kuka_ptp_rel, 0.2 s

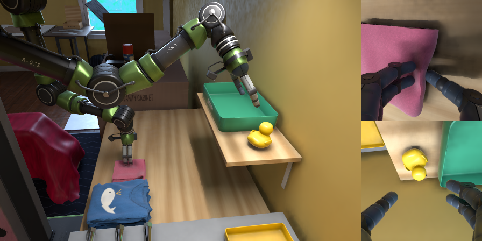R joints -7 54 72 -44 -98 -89, 816 -211 471, 50 0 -86, 0 100 0, 70, tips 0 -44 145, 12 43 147, -12 43 147. L joints -25 -2 88 -21 -94 -68, 416 62 23, 0 -31 -95, 6 95 -31, 14, tips 0 14 142, 12 -17 145, -12 -17 145. Torso joints 729. Base. Camera 525 -840 776, 12 85 -51, 99 -12 2

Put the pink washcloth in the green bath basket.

L: PTP_REL {A1 0.29, A2 -0.22, A3 0.42, A4 0.97, A5 0.33, A6 -0.25}
L: GRIP(0.0)
L: SET_thumb({thumb_x 0.0, thumb_y -4.0, thumb_z -1.4})
L: SET_index({index_x 0.0, index_y 3.5, index_z -0.9})
L: SET_middle({middle_x 0.0, middle_y 3.6, middle_z -1.0})
